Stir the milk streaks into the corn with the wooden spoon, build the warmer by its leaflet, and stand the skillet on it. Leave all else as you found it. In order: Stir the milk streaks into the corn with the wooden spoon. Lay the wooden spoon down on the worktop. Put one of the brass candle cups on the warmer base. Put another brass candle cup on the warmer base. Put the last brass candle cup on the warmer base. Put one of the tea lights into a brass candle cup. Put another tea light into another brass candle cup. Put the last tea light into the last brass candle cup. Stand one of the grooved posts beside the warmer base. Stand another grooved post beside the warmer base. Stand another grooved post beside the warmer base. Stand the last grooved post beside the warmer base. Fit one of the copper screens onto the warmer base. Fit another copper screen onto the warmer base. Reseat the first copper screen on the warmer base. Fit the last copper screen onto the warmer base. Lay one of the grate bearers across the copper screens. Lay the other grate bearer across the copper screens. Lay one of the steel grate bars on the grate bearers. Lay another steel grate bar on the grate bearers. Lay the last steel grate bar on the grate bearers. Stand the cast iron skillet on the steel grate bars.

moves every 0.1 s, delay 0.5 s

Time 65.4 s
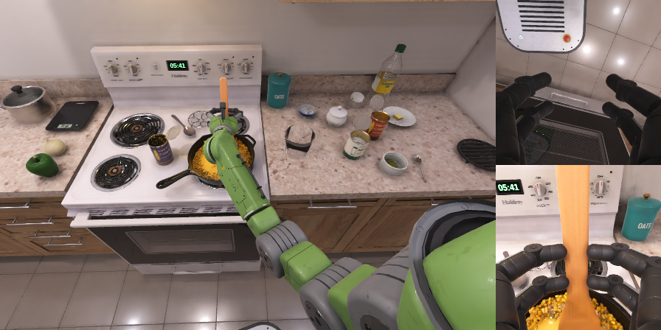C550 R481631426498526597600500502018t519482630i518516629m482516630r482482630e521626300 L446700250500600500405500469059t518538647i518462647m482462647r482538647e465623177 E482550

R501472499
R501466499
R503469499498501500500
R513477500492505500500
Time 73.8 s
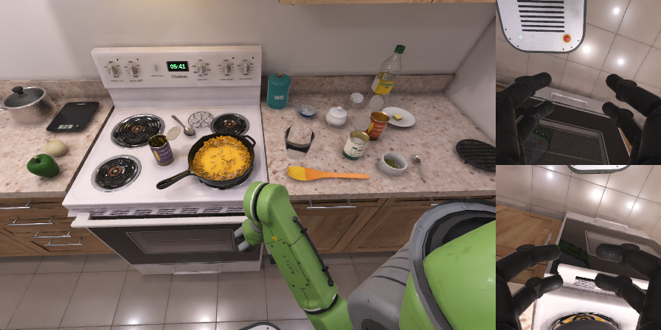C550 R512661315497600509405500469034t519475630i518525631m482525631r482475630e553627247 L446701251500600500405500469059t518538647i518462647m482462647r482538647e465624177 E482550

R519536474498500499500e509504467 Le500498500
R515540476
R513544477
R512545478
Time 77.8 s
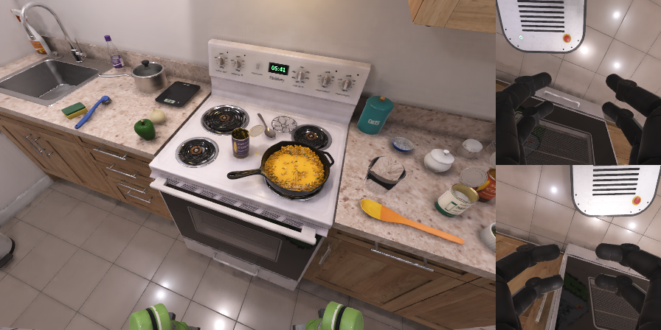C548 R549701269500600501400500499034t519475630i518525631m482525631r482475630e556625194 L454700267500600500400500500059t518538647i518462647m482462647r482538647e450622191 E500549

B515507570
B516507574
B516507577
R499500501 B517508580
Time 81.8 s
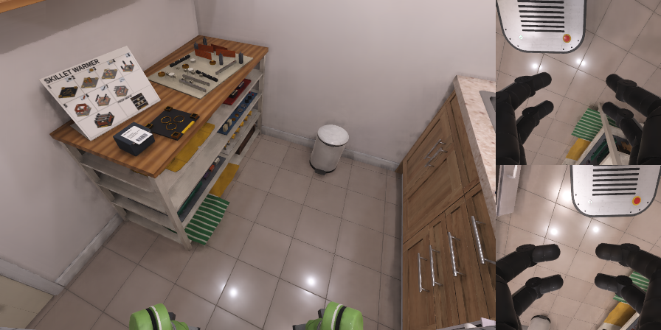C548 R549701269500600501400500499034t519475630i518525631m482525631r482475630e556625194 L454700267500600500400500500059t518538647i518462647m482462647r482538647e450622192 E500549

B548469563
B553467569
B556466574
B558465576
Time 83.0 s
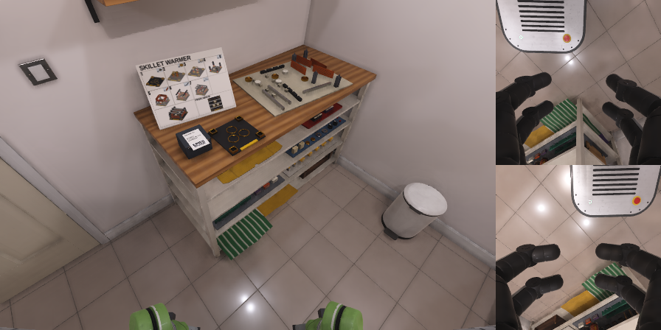C548 R549701269500600501400500499034t519475630i518525631m482525631r482475630e558625197 L453700267500600500400500500059t518538647i518462647m482462647r482538647e451622193 E500549

B512491517
hold
B502497501
B503493502
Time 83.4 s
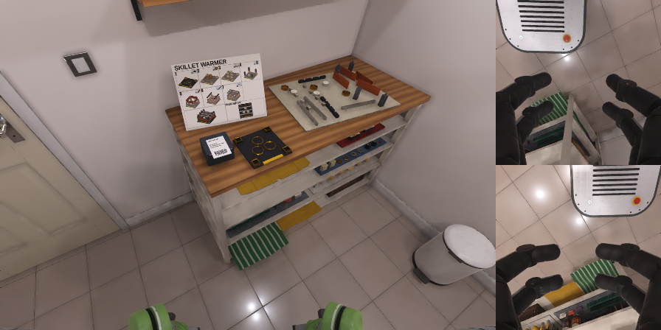C549 R549701268500600500400500499034t519475630i518525631m482525631r482475630e556625194 L453700266500600500400500500059t518538647i518462647m482462647r482538647e450622191 E500549

B505487504
B507481505
B509476507
B511472508
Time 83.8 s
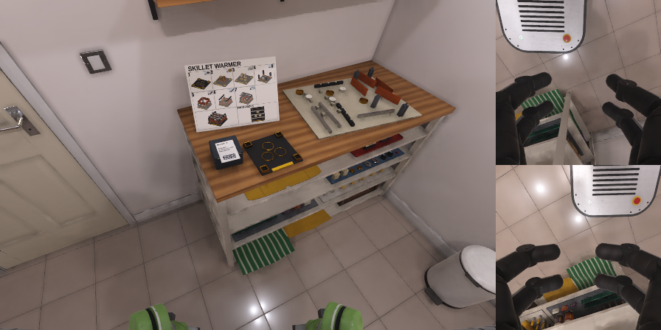C549 R549701268500600500400500499034t519475630i518525631m482525631r482475630e555624192 L453700266500600500400500500059t518538647i518462647m482462647r482538647e449622190 E500549

B513467510
B515463511
B516459512
B517455513
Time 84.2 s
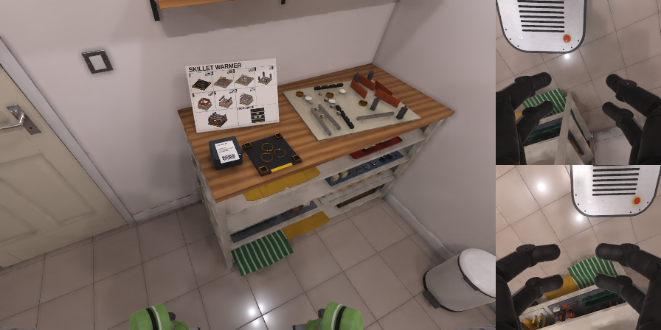C548 R550701269501600501400501499034t519475630i518525631m482525631r482475630e558625194 L454700267501600500400501500059t518538647i518462647m482462647r482538647e452622193 E500549

B519451515
B521448516
B522445517
B523441517
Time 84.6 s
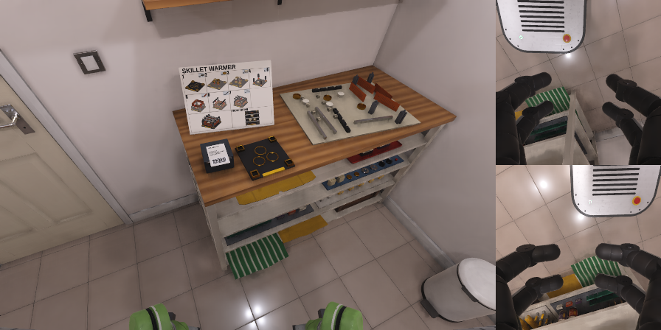C548 R550701269500600501400500499034t519475630i518525631m482525631r482475630e559625195 L454700267500600500400500500059t518538647i518462647m482462647r482538647e453622193 E500549

B525439518
B526437519
B526436520
B526434520
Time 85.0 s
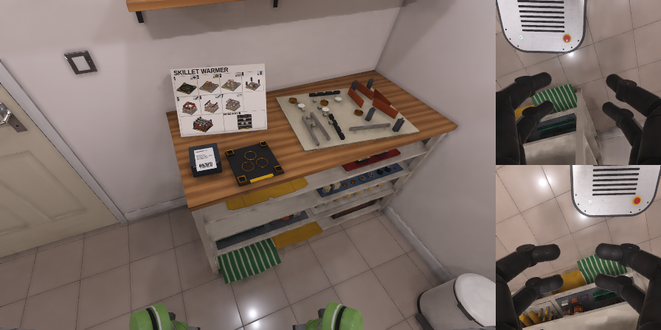C548 R549701269500600501400500499034t519475630i518525631m482525631r482475630e559625195 L454700267500600500400500500059t518538647i518462647m482462647r482538647e453622193 E500549

B527432520
B528431520
B528431521
B528431521
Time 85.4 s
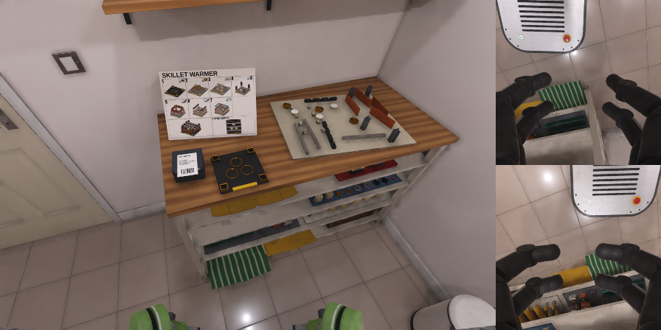C548 R549701269500600501400500499034t519475630i518525631m482525631r482475630e560625195 L454700267500600500400500500059t518538647i518462647m482462647r482538647e453622193 E500549

B527431521
B527432520
B527433520
B526435519
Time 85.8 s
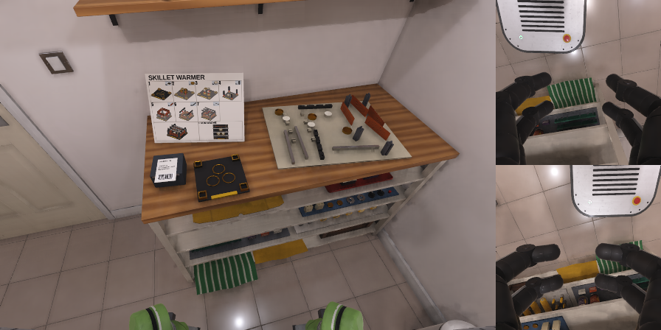C548 R549701269500600501400500499034t519475630i518525631m482525631r482475630e560625195 L454700267500600500400500500059t518538647i518462647m482462647r482538647e454622193 E500549

B525437519
B525438519
B524441518
B522444517
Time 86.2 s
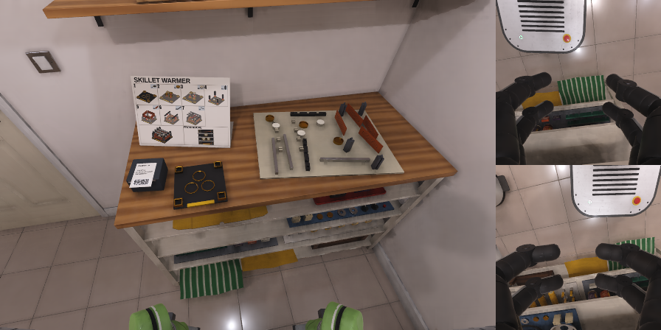C548 R549701269500600501400500499034t519475630i518525631m482525631r482475630e559625195 L453700267500600500400500500059t518538647i518462647m482462647r482538647e453622193 E500549

B521446516
B520450515
B519454514
B517458512
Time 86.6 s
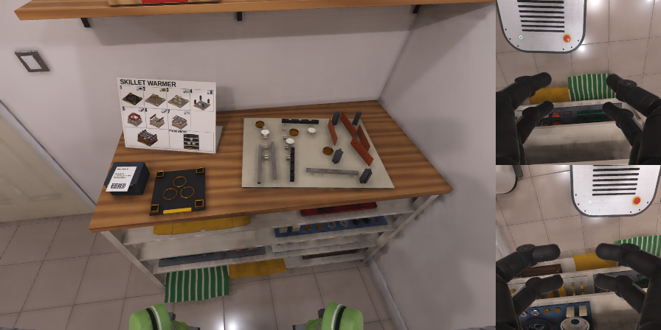C548 R549701269500600501400500499034t519475630i518525631m482525631r482475630e559625195 L453700267500600500400500500059t518538647i518462647m482462647r482538647e452622193 E500549

B515462511
B513466510
B511471509
B509476507
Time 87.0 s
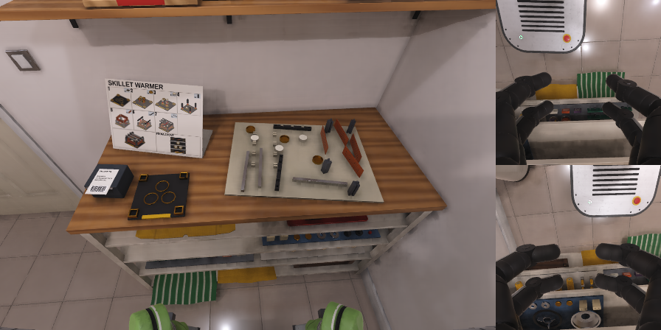C548 R549701269500600501400500499034t519475630i518525631m482525631r482475630e558625194 L453700267500600500400500500059t518538647i518462647m482462647r482538647e451622192 E500549

B507480506
B506485505
B504490503
hold
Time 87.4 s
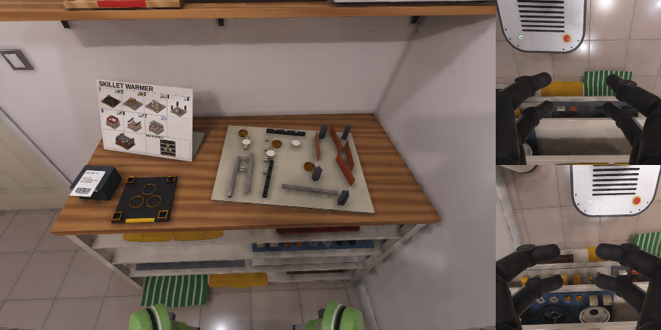C548 R549701268500600501400500499034t519475630i518525631m482525631r482475630e557625193 L453700267500600500400500500059t518538647i518462647m482462647r482538647e450622192 E500549

hold
hold
hold
hold
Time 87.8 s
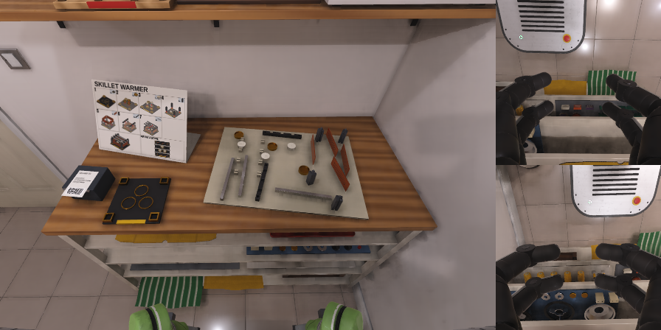C548 R549701269500600501400500499034t519475630i518525631m482525631r482475630e555625193 L453700267500600500400500500059t518538647i518462647m482462647r482538647e449622192 E500549

hold
hold
R500504501e500503500 L500503501e500503500
R500511501e500511500 L500511500e500511500
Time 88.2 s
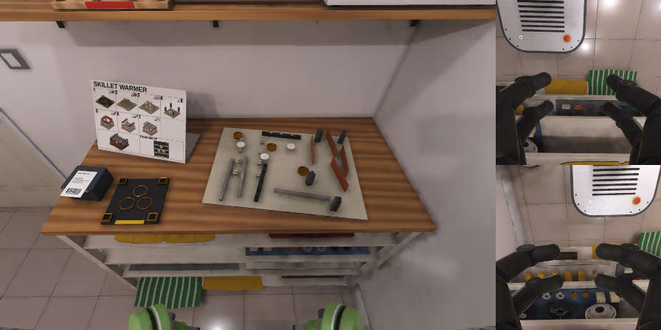C548 R549701269500600501400500499034t519475630i518525631m482525631r482475630e556625193 L454700267500600500400500500059t518538647i518462647m482462647r482538647e450622192 E500549

R500518500e500518500 L500519500e500518500
R500523500e500521500 L500523501e500522500
R500523501e500522500 L500523501e500522500
R500519501e500521500 L500519501e500521500
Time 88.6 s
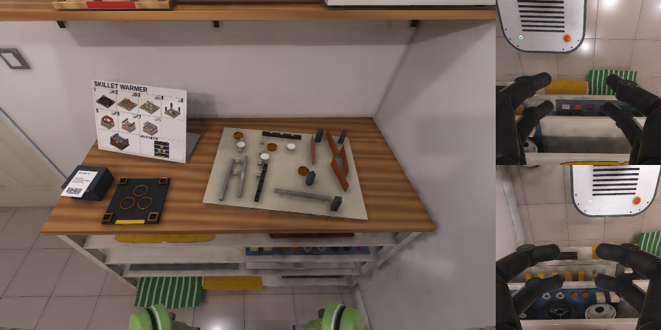C548 R549701269500600501400500499034t519475630i518525631m482525631r482475630e556625193 L453700267500600500400500500059t518538647i518462647m482462647r482538647e449623191 E500549

R500512501e500516499 L500512501e500515499
hold
L500501500
hold
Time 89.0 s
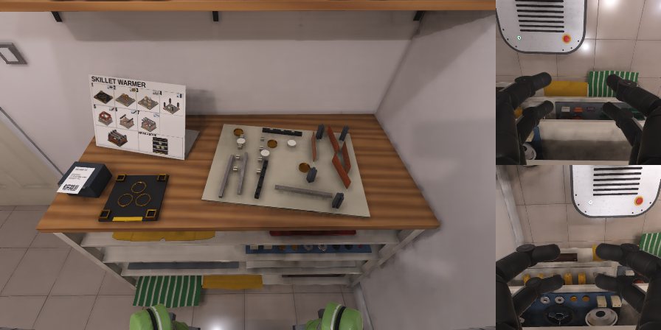C548 R549702269500600501400500499034t519475630i518525631m482525631r482475630e556626193 L454701267500600500400500500059t518538647i518462647m482462647r482538647e450624192 E500549

hold
hold
L502482512t500495500i500505500m500505500r500495500e498508509
Re500501500 L503464524e497518519
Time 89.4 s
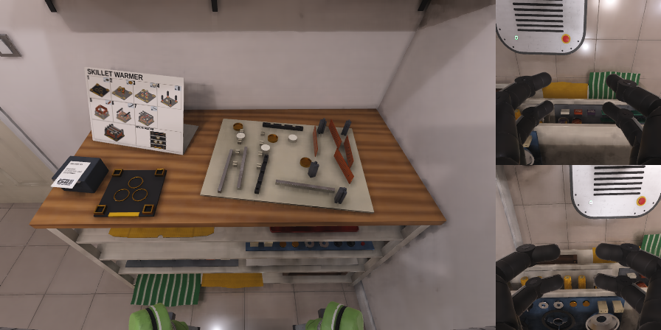C548 R549701269500600501400500499034t519475630i518525631m482525631r482475630e556625193 L454699267500600500400500500059t518538647i518462647m482462647r482538647e449622192 E500549

Re500499500 L504457530t500495500i500505500m500505500r500495500e498523527
L505457531t500499500i500501500m500501500r500499500e499519534
L507460532t500490498i500514497m500514497r500486497
L509463534500500500500t500497500i500502500m500502500r500498500
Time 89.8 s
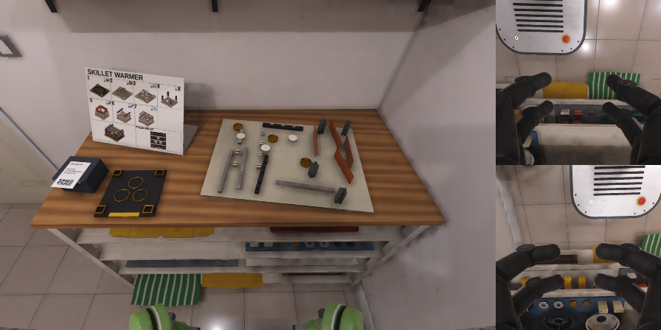C548 R549701269500600501400500499034t519475630i518525631m482525631r482475630e556625193 L454699267500600500400500500059t518537647i518463647m482463647r482538647e449623193 E500549

L512468538502500500500t500491498i500512497m500512497r500488497
R500500500 L515473541503500500500t500503501i500496501m500496501r500504501
Re500501500 L517476542504500500500e502495543
Re500502500 L518476542504500500500e504488540
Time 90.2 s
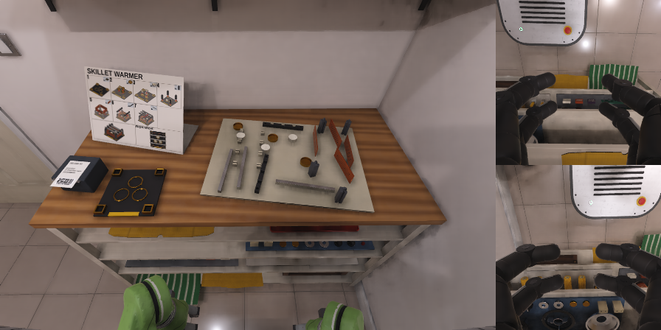C548 R549701269500600501400500499034t519475630i518525631m482525631r482475630e556624193 L456680279500600501400500500049t518532647i518467647m482467647r482533647e449630206 E500549

Re500502500 L518476542504500500500e506485539
L516478539504500500500
L510481525503500499500
L504484509502500499500
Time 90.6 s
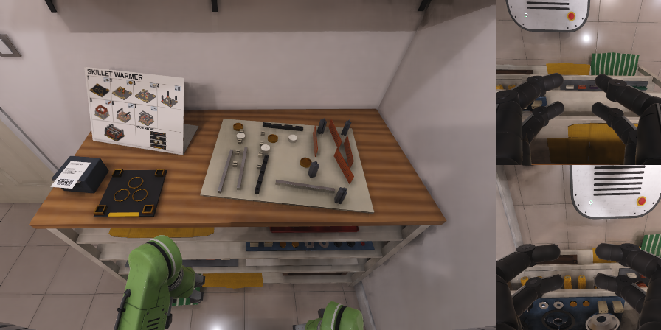C548 R549701268500600501400500499034t519475630i518525631m482525631r482475630e556624193 L461668296500600504400500500036t518527646i518474645m482474645r482526645e448631225 E500549

L500490500
Re500501500 L499495499e499492497
hold
hold
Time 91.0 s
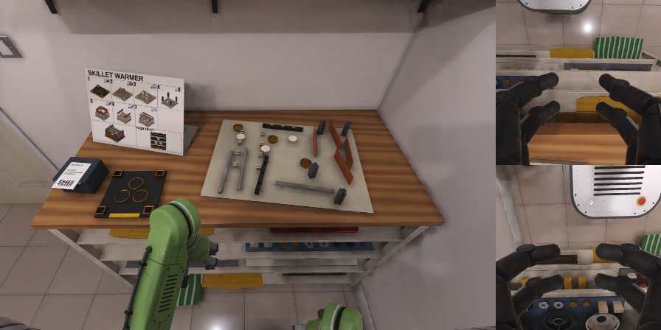C548 R549702268500600501400500499034t519475630i518525631m482525631r482475630e556626193 L468659313499600509400499500043t518530647i518470646m482470646r482530646e451627240 E500549

L500500500
hold
hold
hold
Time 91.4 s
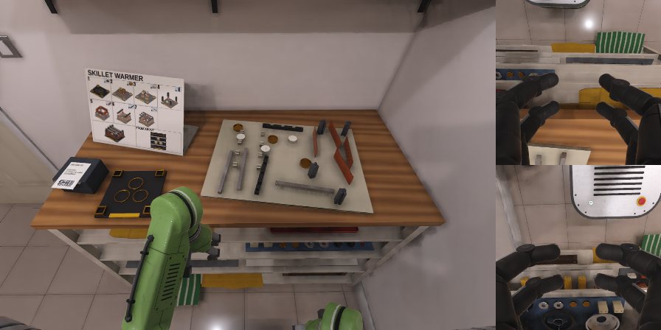C548 R549702269500600501400500500034t519475630i518525631m482525631r482475630e556626193 L469655314500600510400500500043t518530647i518470646m482470646r482530646e451624240 E500549

B503498500
B511491500
B523481500
B534473500
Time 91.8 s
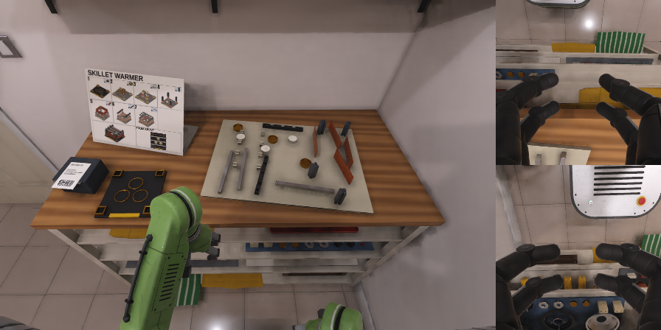C548 R549702268500600501400500499034t519475630i518525631m482525631r482475630e556626193 L468655313500600510400500500043t518530647i518470646m482470646r482530646e451624239 E500549

B542467500
B545464500
B544464500
B539468500
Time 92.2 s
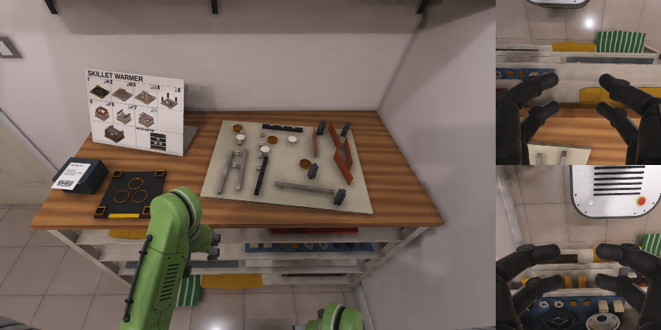C548 R550702270501600501400501500034t519475630i518525631m482525631r482475630e559626197 L469655314501599510400501500043t518530647i518470646m482470646r482530646e454624243 E500549

B531475500
B520484500
hold
B501499500
